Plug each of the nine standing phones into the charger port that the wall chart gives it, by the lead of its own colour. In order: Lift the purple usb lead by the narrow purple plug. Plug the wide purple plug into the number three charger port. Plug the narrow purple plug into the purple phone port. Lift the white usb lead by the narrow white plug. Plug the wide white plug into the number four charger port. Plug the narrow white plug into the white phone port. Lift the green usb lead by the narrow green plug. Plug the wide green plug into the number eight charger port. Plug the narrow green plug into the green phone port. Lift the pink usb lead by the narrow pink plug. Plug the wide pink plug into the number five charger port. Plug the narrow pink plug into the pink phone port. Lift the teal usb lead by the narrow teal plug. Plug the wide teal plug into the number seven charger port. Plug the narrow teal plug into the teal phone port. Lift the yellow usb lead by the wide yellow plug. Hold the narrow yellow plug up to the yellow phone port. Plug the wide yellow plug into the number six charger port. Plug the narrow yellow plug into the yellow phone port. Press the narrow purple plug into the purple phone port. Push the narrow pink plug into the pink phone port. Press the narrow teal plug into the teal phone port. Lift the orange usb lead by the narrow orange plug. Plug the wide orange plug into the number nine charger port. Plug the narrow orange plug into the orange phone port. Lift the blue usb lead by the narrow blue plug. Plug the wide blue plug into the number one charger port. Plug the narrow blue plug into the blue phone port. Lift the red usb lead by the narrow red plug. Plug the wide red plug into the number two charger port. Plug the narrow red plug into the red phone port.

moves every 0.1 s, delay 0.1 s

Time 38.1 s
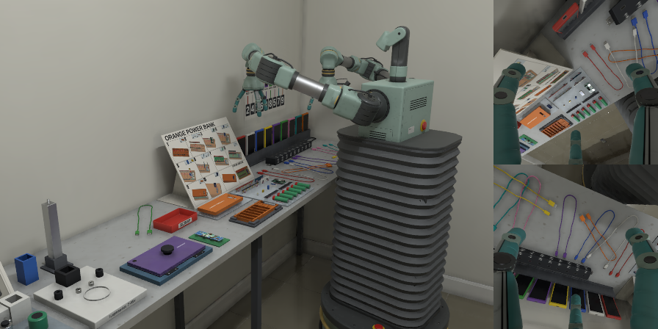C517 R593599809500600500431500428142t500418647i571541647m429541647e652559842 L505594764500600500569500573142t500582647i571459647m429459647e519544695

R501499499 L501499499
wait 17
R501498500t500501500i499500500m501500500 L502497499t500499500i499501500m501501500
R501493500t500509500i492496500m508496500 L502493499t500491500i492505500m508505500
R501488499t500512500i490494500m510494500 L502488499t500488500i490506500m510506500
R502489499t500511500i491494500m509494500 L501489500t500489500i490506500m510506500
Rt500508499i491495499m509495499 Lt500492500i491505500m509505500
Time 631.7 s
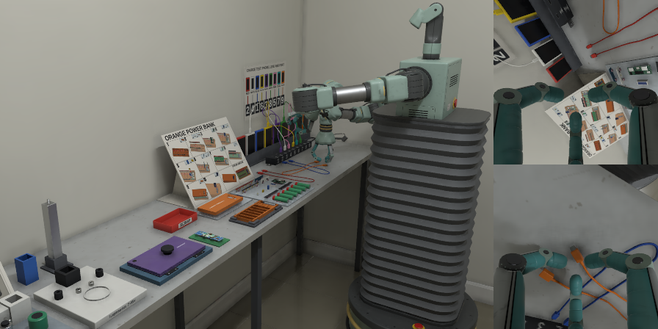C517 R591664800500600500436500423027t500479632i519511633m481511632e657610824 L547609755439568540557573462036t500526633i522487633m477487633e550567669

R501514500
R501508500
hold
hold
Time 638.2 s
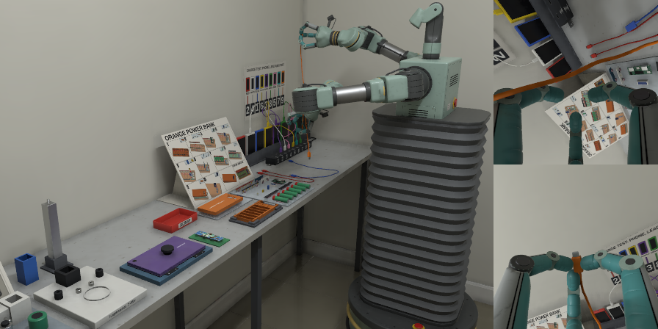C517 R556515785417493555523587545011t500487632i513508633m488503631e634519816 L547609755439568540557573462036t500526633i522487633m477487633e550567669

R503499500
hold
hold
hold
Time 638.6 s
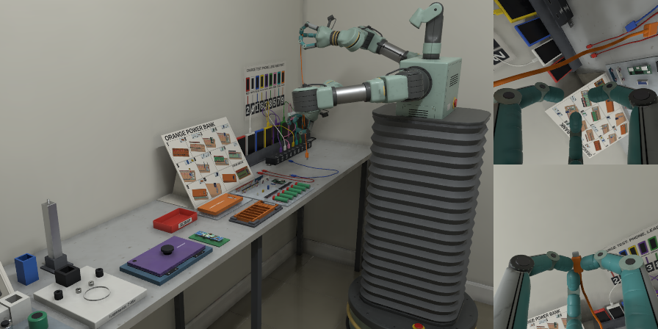C517 R556516785417493555523587545011t500487632i513508633m488503631e635519816 L547609755439568540557573462036t500526633i522487633m477487633e550567669

R503499500
hold
hold
hold
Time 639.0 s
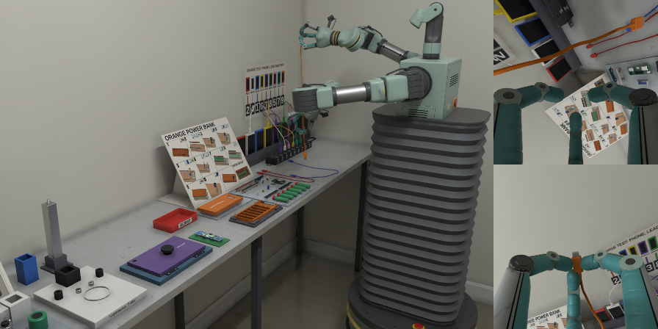C517 R556516785417493555523587545011t500487632i513508633m488503631e635519816 L547609755439568540557573462036t500526633i522487633m477487633e550567669

hold
hold
hold
hold
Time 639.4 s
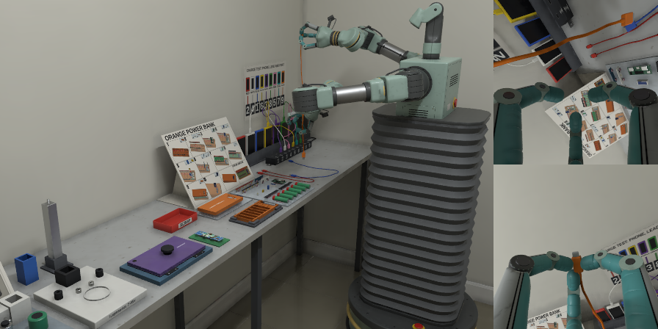C517 R556516785417493555523587545011t500487632i513508633m488503631e635519816 L547609755439568540557573462036t500526633i522487633m477487633e550567669

hold
hold
hold
hold
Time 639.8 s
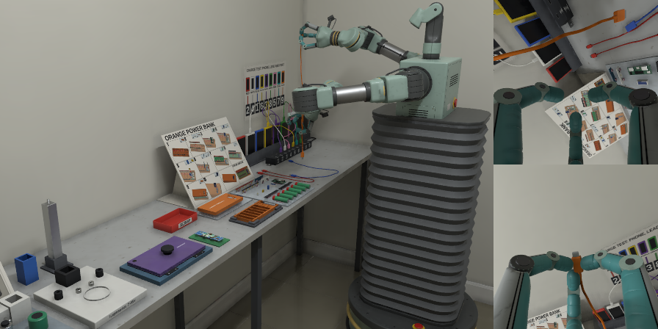C517 R556516785417493555523587545011t500487632i513508633m488503631e635519816 L547609755439568540557573462036t500526633i522487633m477487633e550567669

hold
hold
hold
hold
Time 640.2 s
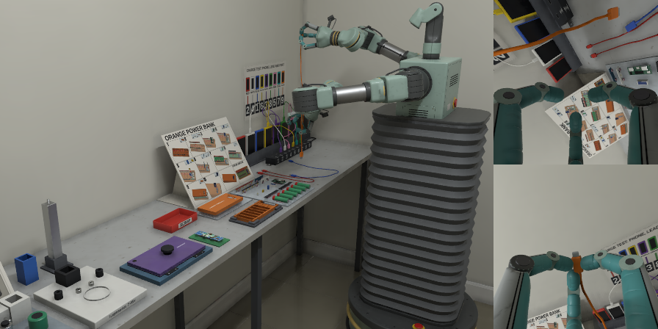C517 R556516785417493555523587545011t500487632i513508633m488503631e635519816 L547609755439568540557573462036t500526633i522487633m477487633e550567669

hold
hold
hold
hold
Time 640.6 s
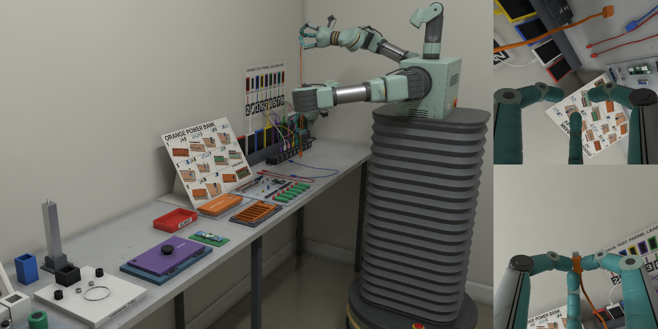C517 R556516785417493555523587545011t500487632i513508633m488503631e635519816 L547609755439568540557573462036t500526633i522487633m477487633e550567669

R506493503 L512498508
R510487506 L523499518
R515478511 L539499532
R519473514 L550498541
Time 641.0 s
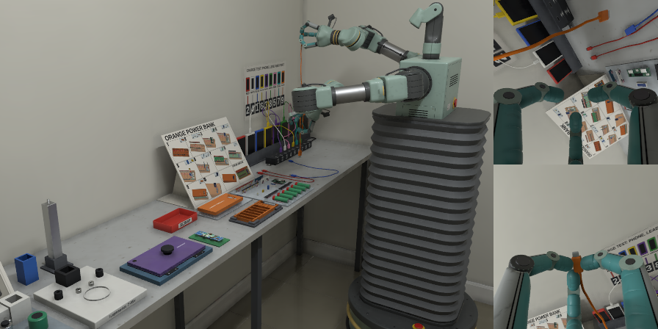C517 R558513786417493555523587545011t500487632i513508633m488503631e637517817 L551609758439569541557573462036t500526633i522487633m477487633e550567678

R520470515 L558498547
R520470514 L560498548
R519471513 L560498548
R518473512 L557498545
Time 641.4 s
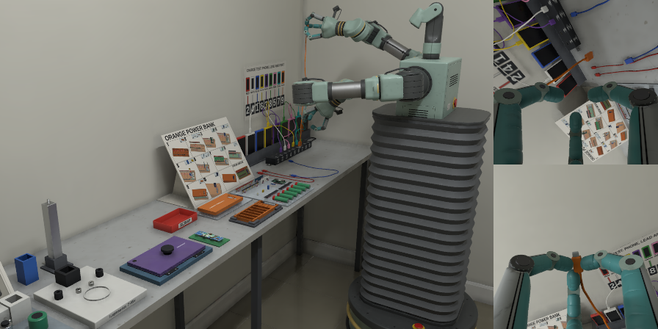C517 R564503791417493555523587545011t500487632i513508633m488503631e644512821 L571609774439568540557573462036t500526633i523487633m477487633e556562708

R515478509 L545498535
R511483506 L531499522
R507488503 L515498510
R505491501
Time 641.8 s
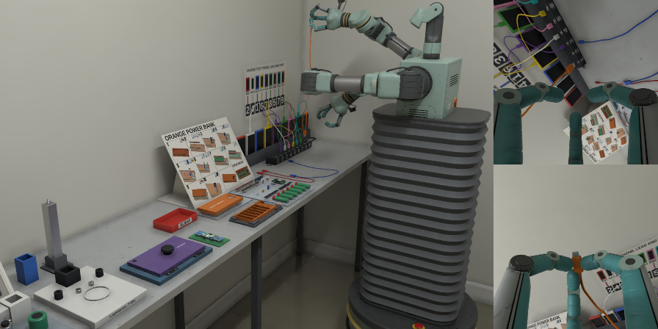C517 R569496795417493555522587545011t500487632i513508633m488503631e649509823 L585609786439568540557573462036t500526633i523487633m477487633e564558724

R504492501 L501498499
R504493501
R505492501
R505493502
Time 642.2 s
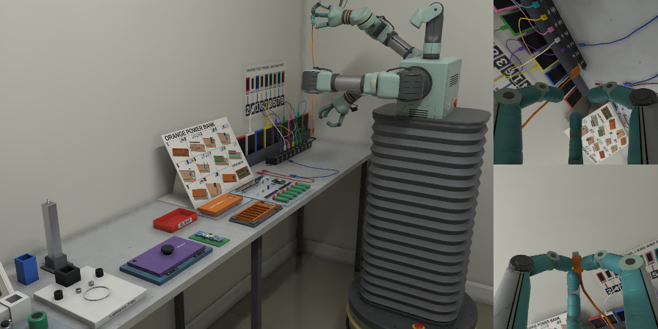C517 R570494795417493555523587545011t500487632i513508633m488503631e651508824 L586609786439568540557573462036t500526633i523487633m477487633e564558725

R505493501
R504495501
hold
hold
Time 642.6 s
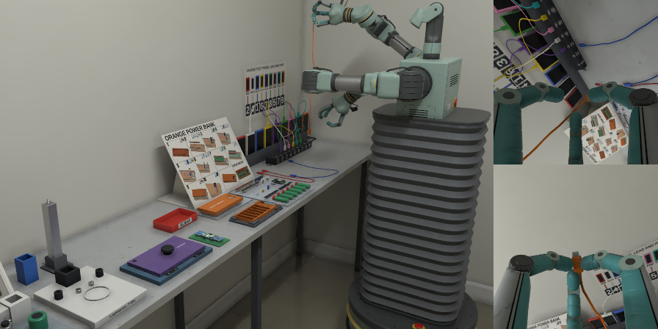C517 R571492797417493555523587545011t500487632i513508633m488503631e652507825 L586609786439568540557573462036t500526633i523487633m477487633e564558724

R501498498
hold
hold
hold
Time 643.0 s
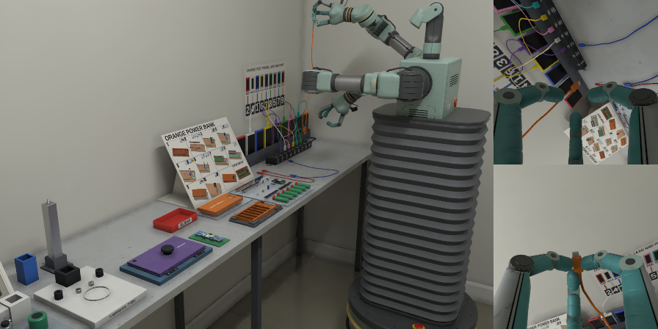C517 R571492797417493555523587545011t500487632i513508633m488503631e652507825 L586609786439568540557573462036t500526633i523487633m477487633e564558724

hold
R501499497
R500499497 L501498498
hold
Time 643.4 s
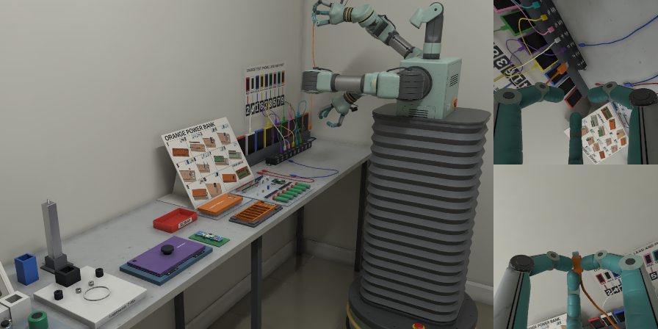C517 R571492796417493555523587545011t500487632i513508633m488503631e652507824 L586609786439568540557573462036t500526633i523487633m477487633e564558724

hold
hold
hold
hold
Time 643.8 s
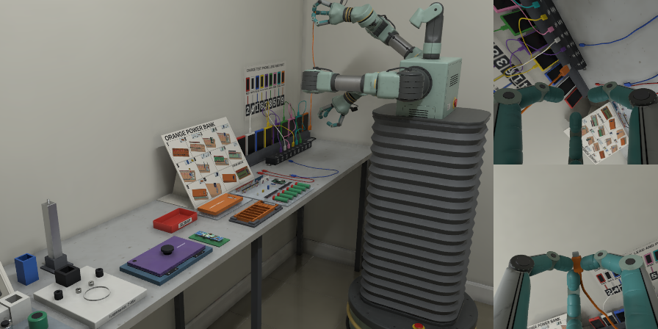C517 R571492796417493555523587545011t500487632i513508633m488503631e652507824 L586609786439568540557573462036t500526633i523487633m477487633e564557724

hold
hold
hold
hold
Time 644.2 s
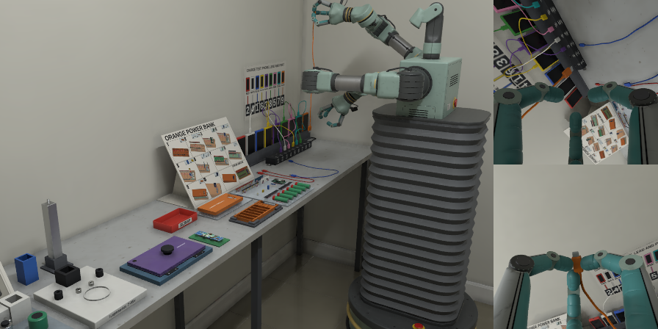C517 R571492796417493555523587545011t500487632i513508633m488503631e652507824 L586609786439568540557573462036t500526633i523487633m477487633e564557724

hold
hold
hold
hold
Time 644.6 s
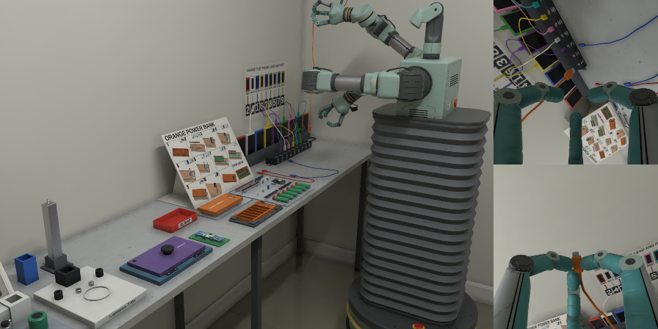C517 R571492796417493555523587545011t500487632i513508633m488503631e652507824 L586609786439568540557573462036t500526633i523487633m477487633e564557724

hold
hold
hold
hold
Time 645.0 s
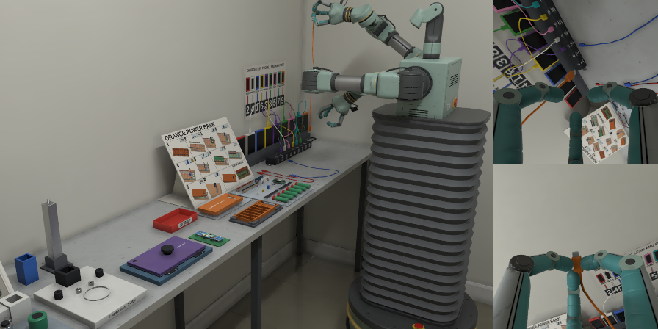C517 R571492796417493555523587545011t500487632i513508633m488503631e652507824 L586609786439568540557573462036t500526633i523487633m477487633e564557724

hold
L501499499
hold
hold
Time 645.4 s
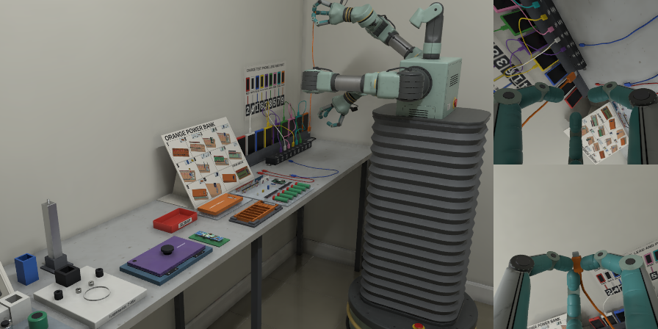C517 R571492796417493555523587545011t500487632i513508633m488503631e652507824 L586609786439568540557573462036t500526633i523487633m477487633e564558724

hold
hold
hold
hold
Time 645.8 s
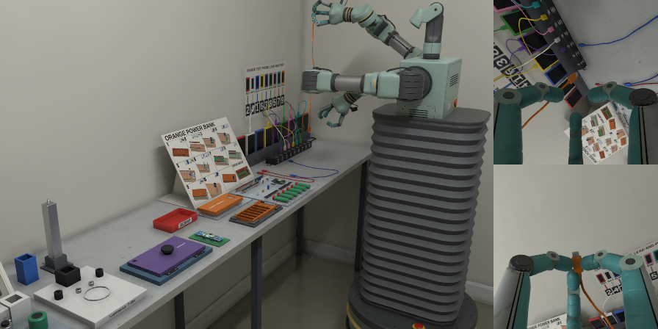C517 R571492796417493555523587545011t500487632i513508633m488503631e652507824 L586609786439568540557573462036t500526633i523487633m477487633e564558724

hold
hold
hold
hold
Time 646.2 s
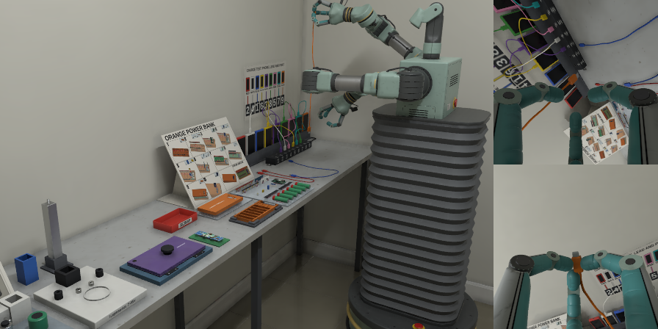C517 R571492796417493555523587545011t500487632i513508633m488503631e652507824 L586609786439568540557573462036t500526633i523487633m477487633e564558724

hold
hold
hold
hold
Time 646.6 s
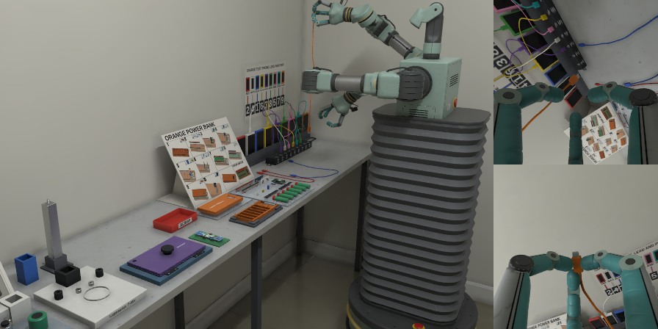C517 R571492796417493555523587545011t500487632i513508633m488503631e652507824 L586609786439568540557573462036t500526633i523487633m477487633e564558724

hold
hold
hold
hold
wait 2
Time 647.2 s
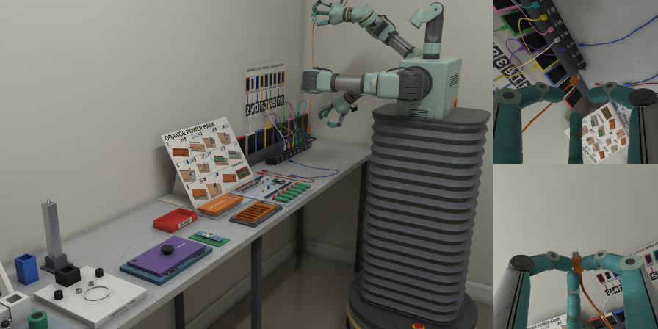C517 R571492796417493555523587545011t500487632i513508633m488503631e652507824 L586609786439568540557573462036t500526633i523487633m477487633e564558724

hold
L498502500500502501500
L494506502501503502500
L489511504501506503500
L485515506501507505500
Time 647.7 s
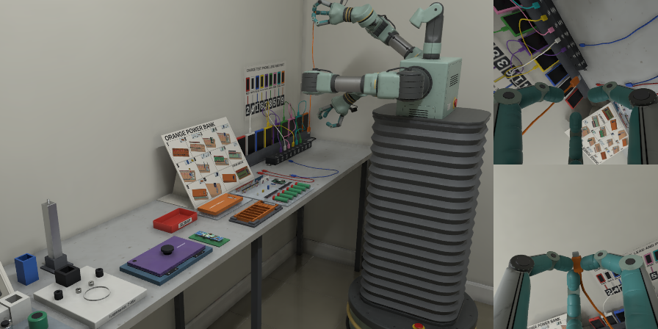C517 R571492796417493555523587545011t500487632i513508633m488503631e652507824 L585610787439567542555574461036t500526633i523487633m477487633e563562722

L482517507500508506500e493538479
L481517508501509506500e495535479
R502498498 L481517508501509505500e494527478
L482516508501509505500
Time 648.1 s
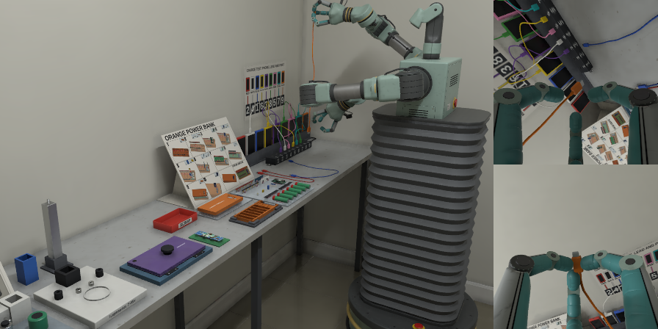C517 R570492796417493555523587545011t500487632i513508633m488503631e652508824 L578616790440564548546577456036t500526633i523487633m477487633e561574715

L485514506501507505500
L489511505501505504500
L494506502
L498502501500502501500
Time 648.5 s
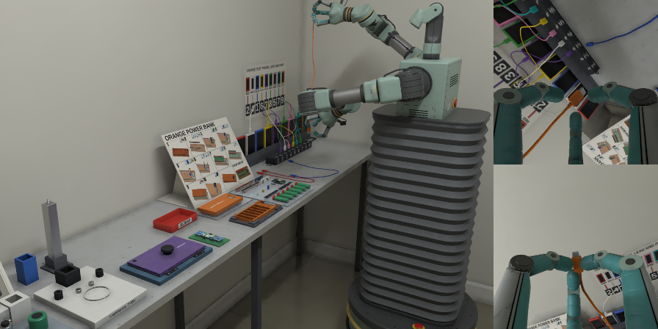C517 R571492796417493555523587545011t500487632i513508633m488503631e652507824 L573621793440560554539580454036t500526633i523487633m477487633e560577711

hold
hold
L501498499
hold
hold
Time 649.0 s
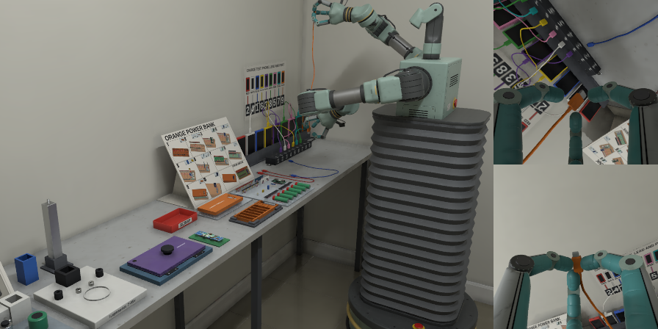C517 R571492796417493555523587545011t500487632i513508633m488503631e652507824 L572622793441560554538580453036t500526633i523487633m477487633e560577711

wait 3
L497500498499504496500t500497500i498501500m502501500
L494500498498507492500t500496499i496502498m505503498
L494499498498507493500t500496500i497501500m503502500
Lt500496500i496502500m504503500
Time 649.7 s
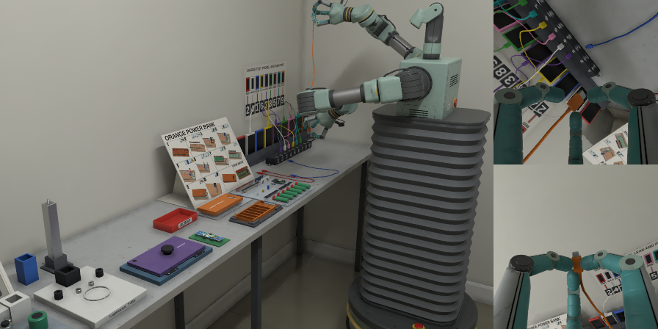C517 R571492796417493555523587545011t500487632i513508633m488503631e652507824 L571622793447564556540577450031t500523632i520488632m480488632e557574706

Li497502501m503502501
Lt500497500i497502500
Lt500495497i492505495m509505495
Lt500498500i499501500m501500500
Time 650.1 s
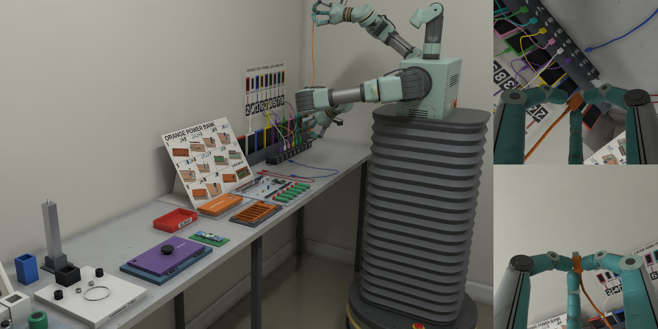C517 R571492796417493555523587545011t500487632i513508633m488503631e652507824 L571622793449565557540576449023t500520632i517490632m483491633e557574706

Lt500496498i494503497m507504496
Lt500501501i501498502m498498501
Lt500501501i501498502m498498501
Lm497497502
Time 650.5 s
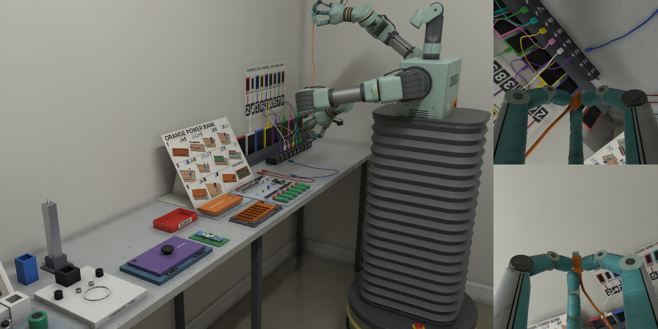C517 R571492796417493555523587545011t500487632i513508633m488503631e652507824 L571622793449565557540576449017t500517631i515492632m485492632e557574706

Li501498501
Li501500500
Lm501500500
hold
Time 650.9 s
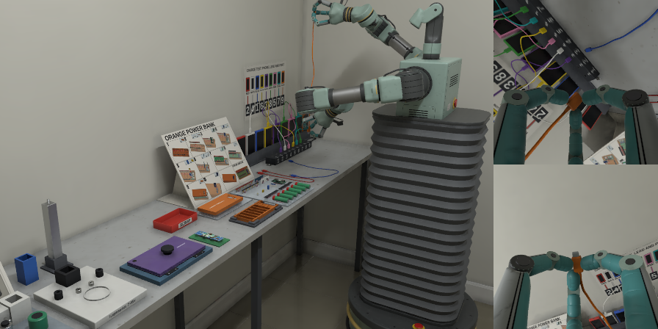C517 R571492796417493555523587545011t500487632i513508633m488503631e652507824 L571622793449565557540576449022t500518632i516490633m483490633e557574706

hold
hold
Li499500500
hold
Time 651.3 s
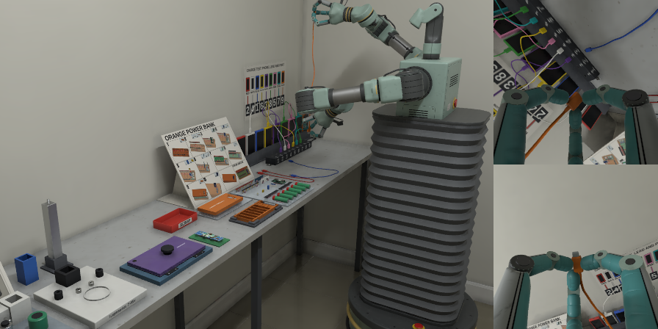C517 R571492796417493555523587545011t500487632i513508633m488503631e652507824 L571622793449565557540576449021t500518633i517491633m484490633e557574706

hold
L500499500
L499499501
hold
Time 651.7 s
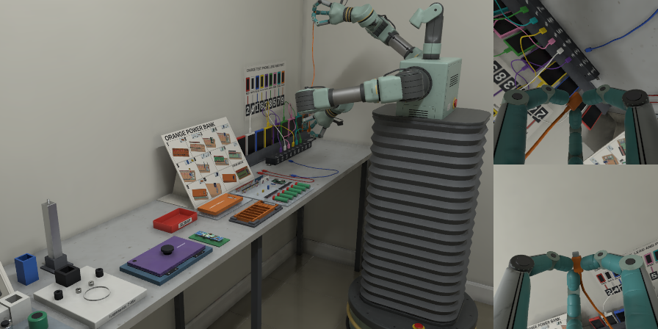C517 R571492796417493555523587545011t500487632i513508633m488503631e652507824 L571622793449565557540576449021t500518633i516491633m484490633e557574706

L500498501
hold
Lt500496500i496502500m504503500
Lt500495500i495503500
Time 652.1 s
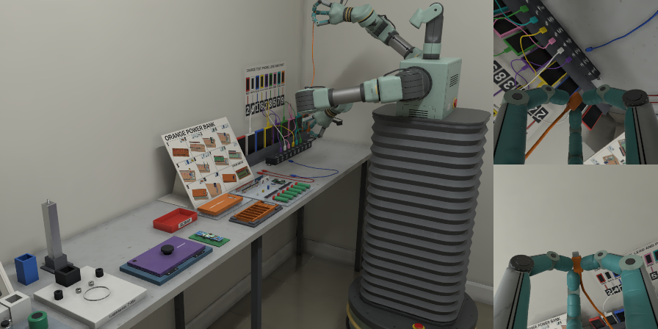C517 R571492796417493555523587545011t500487632i513508633m488503631e652507824 L570622793449565557540576449020t500518633i516491633m485491633e557574706

Lm505503500
L501499499t500496500i500500499m500500499
Lt500496500
Lt500496500
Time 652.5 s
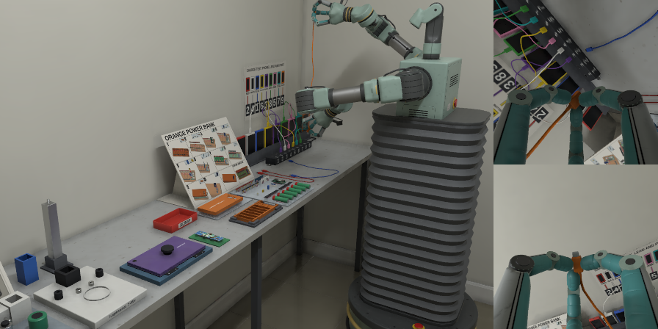C517 R571492796417493555523587545011t500487632i513508633m488503631e652507824 L570622793449565557540576449014t500512633i515492633m485492633e557574706

Lt500496500
Lt500496500
Lt500496500
Lt500499500
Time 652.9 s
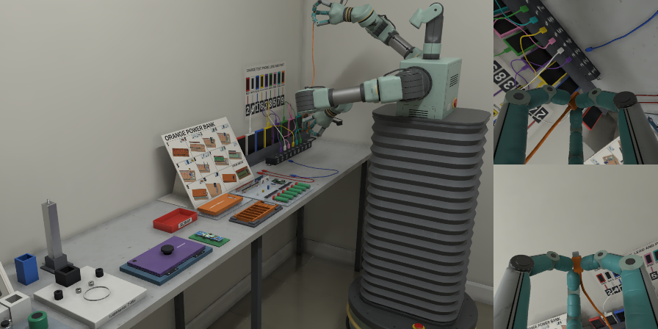C517 R571492796417493555523587545011t500487632i513508633m488503631e652507824 L570622793449565557540576449012t500507633i515492633m485492633e557574706

Lt500495495i490505493m510505493
Lt500489490i482510486m519510486
Lt500485486i477513479m523513479
Lt500486488
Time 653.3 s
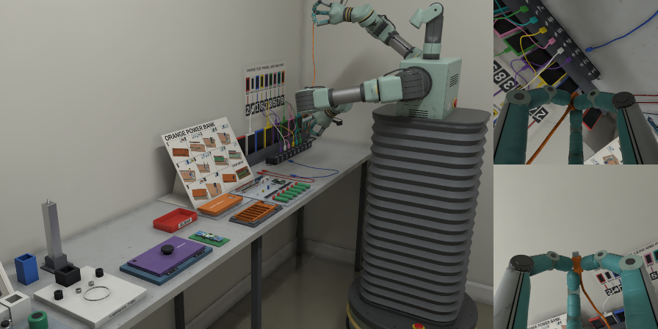C517 R571492796417493555523587545011t500487632i513508633m488503631e652507824 L570622793449565557540576449009t500505630i514492632m486492633e557574706

Lt500487489m523513478
Lt500488492m524513478
Lt500496501i479510481m522509481
Lt500501505i479505484m521504484
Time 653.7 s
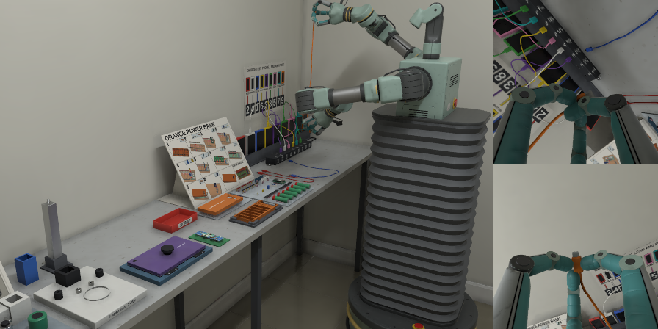C517 R571492796417493555523587545011t500487632i513508633m488503631e652507824 L570622793449565557540576449006t500492619i513500629m487501629e557574706

hold
hold
Lm521504484
hold
